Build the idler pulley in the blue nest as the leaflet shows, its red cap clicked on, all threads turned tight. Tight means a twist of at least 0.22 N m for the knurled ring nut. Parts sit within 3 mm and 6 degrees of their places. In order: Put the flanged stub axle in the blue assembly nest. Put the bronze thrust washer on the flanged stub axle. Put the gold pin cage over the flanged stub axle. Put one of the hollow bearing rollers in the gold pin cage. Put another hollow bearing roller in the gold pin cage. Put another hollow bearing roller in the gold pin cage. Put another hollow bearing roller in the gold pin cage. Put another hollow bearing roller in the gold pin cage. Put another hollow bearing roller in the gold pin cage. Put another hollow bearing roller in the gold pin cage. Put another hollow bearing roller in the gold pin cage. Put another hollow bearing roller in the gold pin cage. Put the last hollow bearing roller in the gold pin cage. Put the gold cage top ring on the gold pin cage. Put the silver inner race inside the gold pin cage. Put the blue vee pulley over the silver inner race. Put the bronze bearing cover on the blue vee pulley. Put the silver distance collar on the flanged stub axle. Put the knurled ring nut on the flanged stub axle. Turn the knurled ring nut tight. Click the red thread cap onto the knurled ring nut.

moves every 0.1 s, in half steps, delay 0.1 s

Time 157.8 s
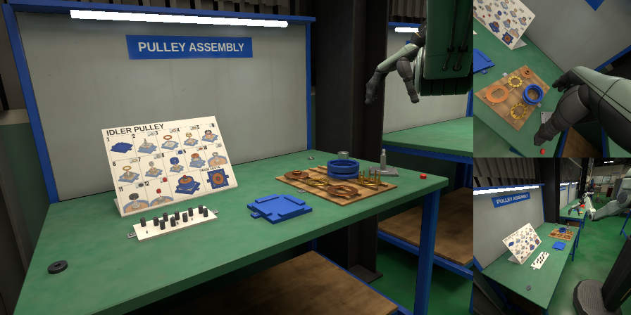C514 R622517484500600500438500579115t519487648i527625649m505626650r484626645e603499399

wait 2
Ri501500500m501500500r500488501
Ri502500500m502500500r500451492
Ri503500500m502500500r502430465
Rm502500500r503441438
Rr503473445
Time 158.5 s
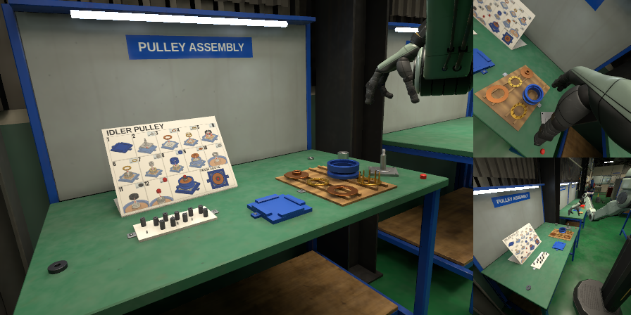C514 R622517484500600500438500579115t519487648i530625649m507626650r484562623e603499399

Rr501495471
Rr500500491
Ri500499500
R504508508500504500500t500504501i500494501m500496500r500500499
R509524519500512500500t500507501i500491501m500493500
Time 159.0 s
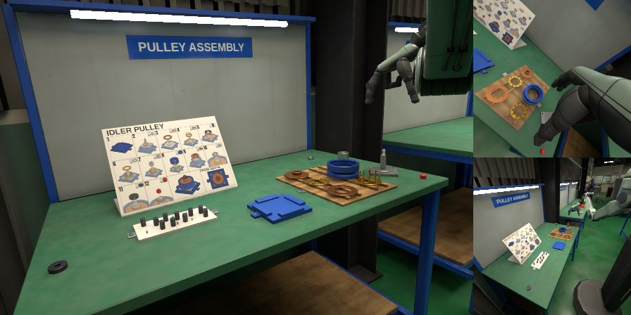C514 R622518484500600500438500579115t519487647i530624649m508626650r487548580e603499399

R512536529500520500500t500510501i500489500m500490500
R515540534502528501500t500510500i500490500m500490500
R516540536503532499500t500510500i500490500m500489500
R515538534503532499500t500510500i500490500m500489500
R515538534503532499500t500511500i500489500m500489500
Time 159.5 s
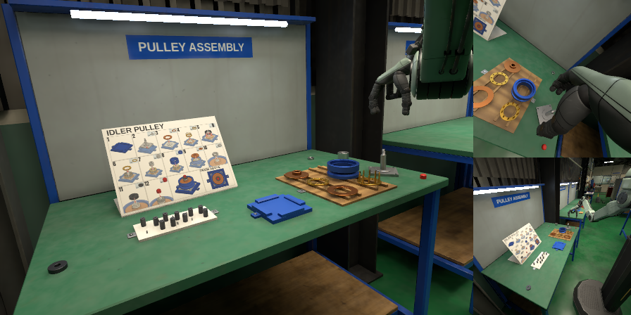C514 R626528493500600500458500591087t520502649i530607650m508610650r486548580e601501399

R514542536503532499500t500511500i500489500m500489500
R514542536503528499500t500511500i500489500m500489500
R515540534503524499500t500510500i500490500m500489500
R511528524503518499500t500510500i500495500m500494500
Rt500502500i500497500m500495500
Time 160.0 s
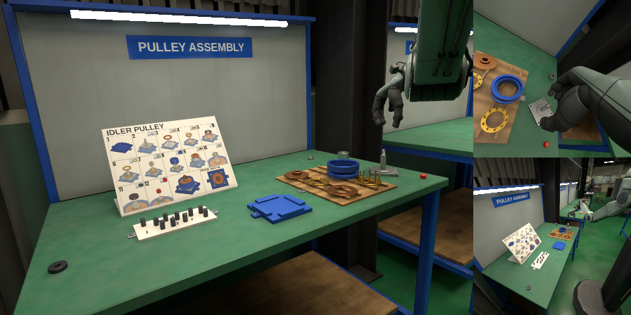C514 R630539502500600501483499599053t520519649i530590650m508592650r486548580e598502400

R499500502t500502500m500496500
Rt500499500m500499500
Rt500507499i500496499m500497499r500500499
Rt500503500i501499500m500499500r500501500
R497500501t500504500i500498500m500497500 B500500499
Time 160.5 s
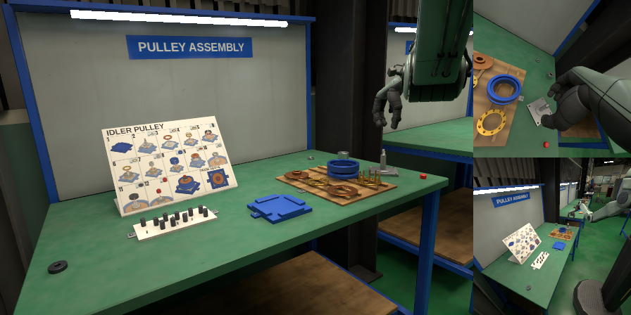C514 R630540503500600502485498599044t520524648i530586650m508588649r486548579e597502400

Rt500499500i500502500m500500501r500500501 B500500498
R496498499i500501500m500501500 B500500497
R496500499 B501500496
R493500502500498500500 B501500495
R491500503 B501500494
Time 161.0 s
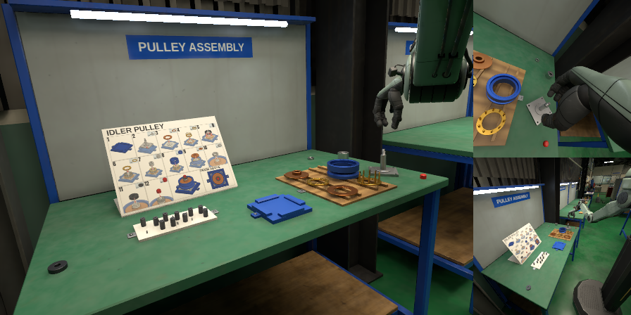C514 R631540502500600502486498599044t520524648i531587650m508588650r487548580e597502400

R491500503500498500500 B500500493
R487500502500498500500 B500500492
R484498504500498500500 B501500491
R482498505500496500500 B501500491
R478500506500496500500 B501500490
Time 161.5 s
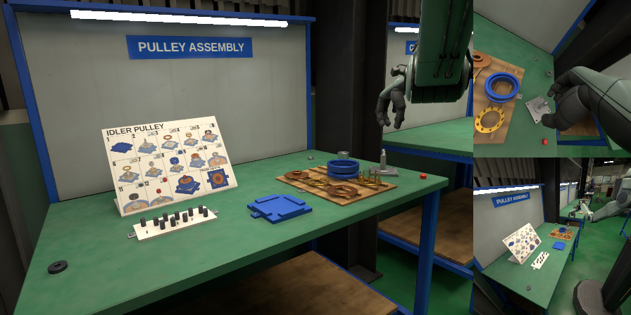C514 R633539502500600502487498599045t520524648i531588650m508588650r487548580e598503400

R476500506500496500500 B501500489
R476500506500496500500 B502500488
R473498508500496500500 B502500487
R470500507500496500500 B501500486
R467500509500494500500 B501500486
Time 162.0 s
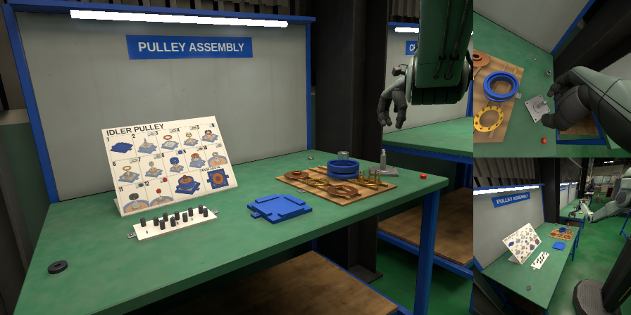C514 R634539502501600502487498599045t520524648i531588650m508588650r487548580e599504400

R467500509500494502500 B502500485
R465500509500494502500 B502500484
R461502511500494500500 B502500483
R459500511500494500500 B502500483
R460498512500494500500 B502500483
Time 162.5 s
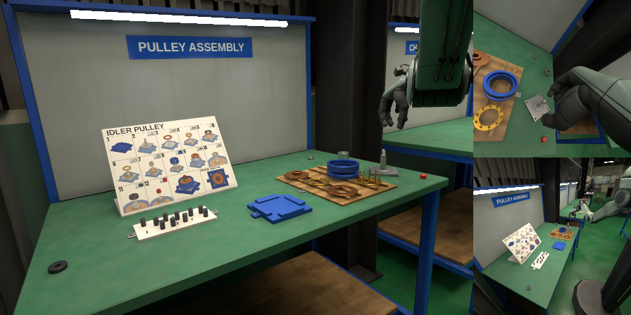C514 R635540501500600501487499599045t520524648i531588650m508588650r487548580e599505400

R458498512502494500500 B501500482
R456500512500494500500 B502500481
R456500513500492500500 B502500480
R454500515500492500500 B502500480
R453502514500492500500 B502500479
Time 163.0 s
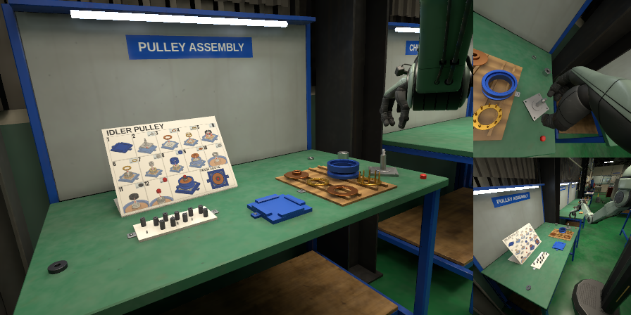C514 R636539501501600502488498599045t520524648i531588650m508588650r487548580e600507400

R449500514500492500500 B503500478
R449500513500492502500 B502500478
R447498516500492502500 B502500478
R446500517500490500500 B502500478
R444500518500490500500 B503500477
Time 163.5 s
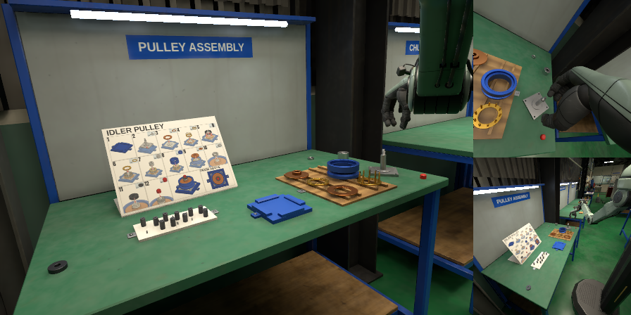C514 R637539500500600502489498599045t520524648i531588650m508588650r487548580e601508400

R444500517500492500500 B503500476
R444500516500492500500 B503500476
R443500517500490500500 B502500477
R441498518500490502500 B502500476
R441500517500490502500 B502500476
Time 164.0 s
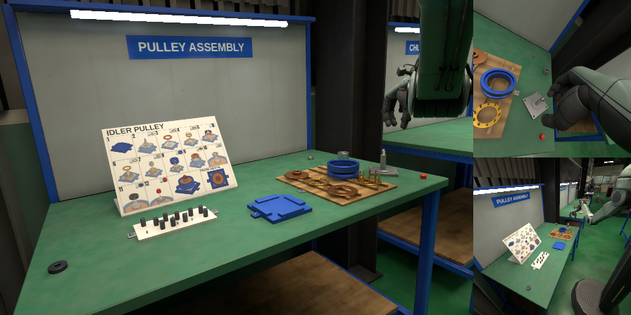C514 R637540500501600502489498599045t520524648i531588650m508588650r487548580e601510401

R442500518500490500500 B503500475
R440500520500490500500 B503500475
R440500519500492500500 B503500475
R438500518500490500500 B503500476
R438498517500490500500 B502500476
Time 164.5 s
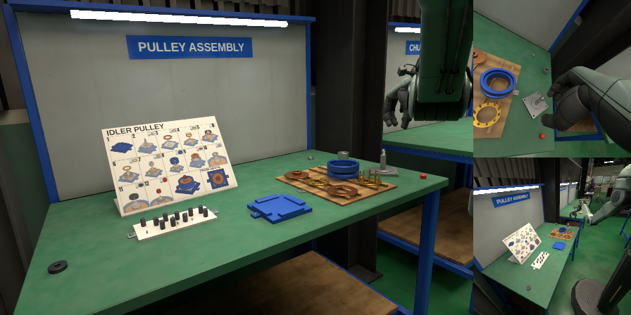C514 R638540500501600502490498599045t520524648i531588650m508588650r487548580e602512401

R438500519500490502500 B502500475
R441500519500490502500 B503500475
R441500519500490500500 B503500475
R439500520500490500500 B502500476
R439500520500490500500 B502500476
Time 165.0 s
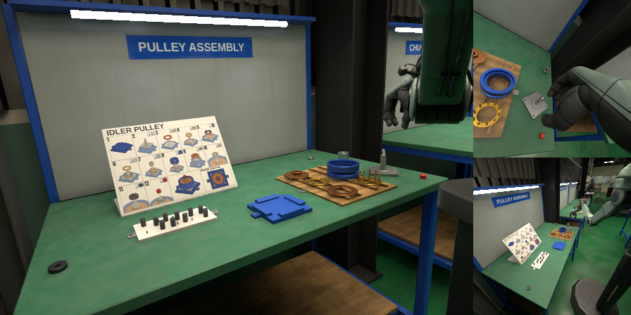C514 R638540500501600502489498599045t520524648i531588650m508588650r487548580e602514402

R438500517500490500500 B503500476
R440500517501490502500 B503500476
R441500520501490502500 B503500477
R443500519500492500500 B502500477
R441500519500492500500 B502500477
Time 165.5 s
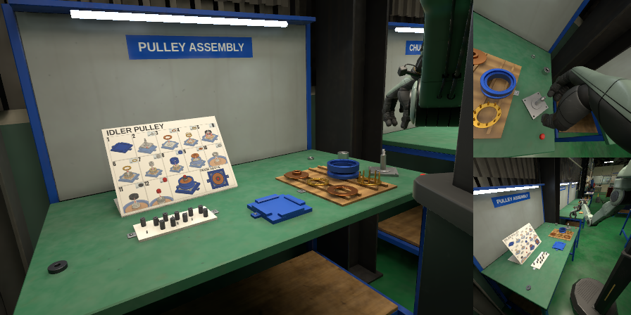C514 R637540500500600502489498599045t520524648i531588650m508588650r487548580e603515402

R441498515500490500500 B502500477
R444500516500490500500 B503500478
R445502518501492502500 B503500479
R445500519501492502500 B502500479
R446498518500490500500 B502500479
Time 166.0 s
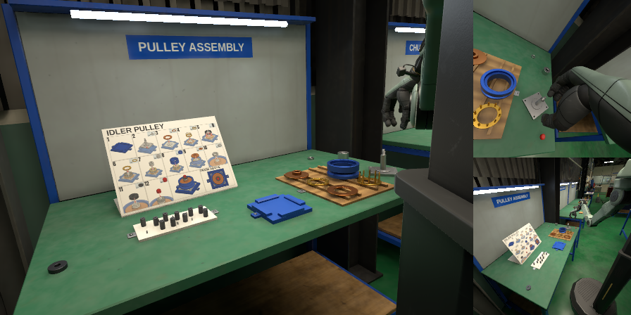C514 R637540500500600502489498599045t520524648i531588650m508588650r487548580e603517402

R449498515500490500500 B502500480
R449500516500492500500 B502500481
R450500516500492500500 B502500481
R452500516500492500500 B502500481
R453500514501492502500 B502500482
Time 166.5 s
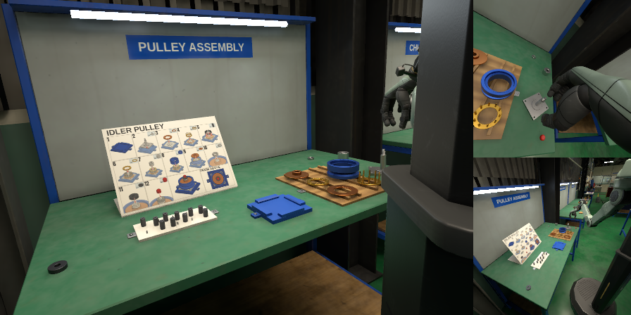C514 R636539500501600502488498599045t520524648i531588650m508588650r487548580e604518403

R456500513499494503500 B502500483
R456500513498494501500 B502500484
R457500514500492500500 B502500485
R458500513500492500500 B501500485
R462500512500494500500 B501500486
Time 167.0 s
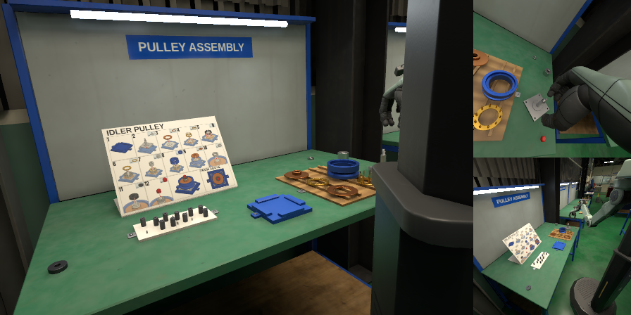C514 R635540501500600502488498599045t520524648i531588650m508588650r487548580e604519403

R464500511500494500500 B501500487
R465500510500494500500 B502500488
R468500511501496502500 B502500488
R470500510501496502500 B501500489
R472498509500496500500 B501500490
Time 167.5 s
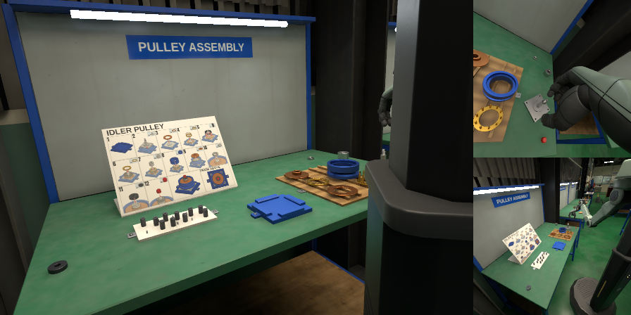C514 R634540501500600502488498599045t520524648i531588650m508588650r487548580e604519403

R472498506500496500500 B501500491
R475500507500496500500 B501500492
R478502507500496500500 B500500493
R479500509500496500500 B500500493
R481500505500496500500 B501500494
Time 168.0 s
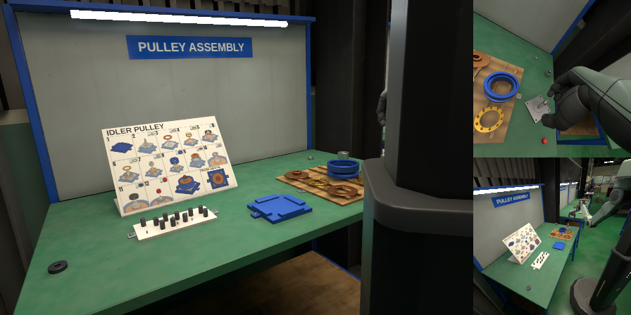C514 R633540502500600502487498599045t520524648i531588650m508588650r487548580e604520403

R485498504 B501500496
R487500506500498500500 B500500497
R488500505 B500500497
R491500502500498500500
R493500501
